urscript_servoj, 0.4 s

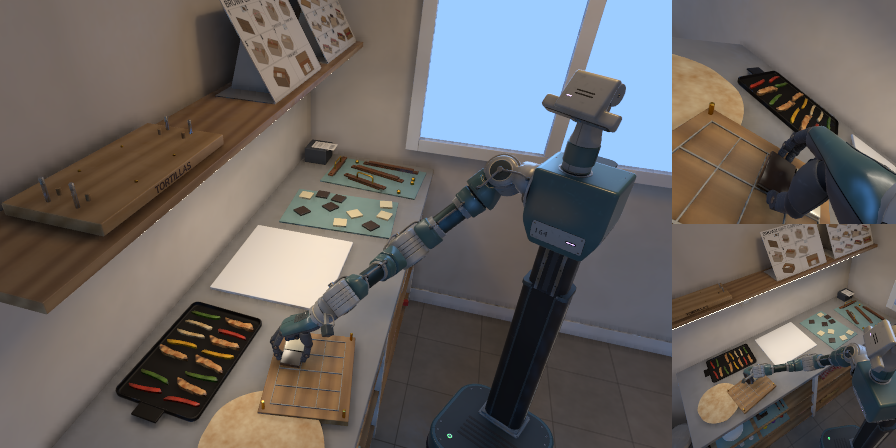R joints 36 29 -20 68 1 -71 66, 674 -383 41, 14 0 -99, 58 -81 8, 47, tips 15 15 125, 23 77 125, 6 77 125, -10 43 56, -22 42 50. Torso joints 796. Base. Camera 1265 270 1009, -64 -56 -53, -67 74 3
servoj([0.6273, 0.5111, -0.3569, 1.1901, 0.0176, -1.2435, 1.1551])
rq_move(129)
set_thumb([0.015, 0.015, 0.125])
set_index([0.023, 0.077, 0.125])
set_middle([0.006, 0.077, 0.125])
set_ring([-0.010, 0.043, 0.056])
set_little([-0.022, 0.042, 0.050])
set_torso([0.796])
set_base([0.000, 0.000, 0.0000])

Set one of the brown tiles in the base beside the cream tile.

servoj([0.6146, 0.5166, -0.3535, 1.2094, 0.0189, -1.2513, 1.1574])
rq_move(168)
set_thumb([0.016, 0.029, 0.123])
set_index([0.023, 0.070, 0.124])
set_middle([0.007, 0.070, 0.123])
set_little([-0.021, 0.041, 0.051])
set_base([0.000, 0.000, -0.0003])
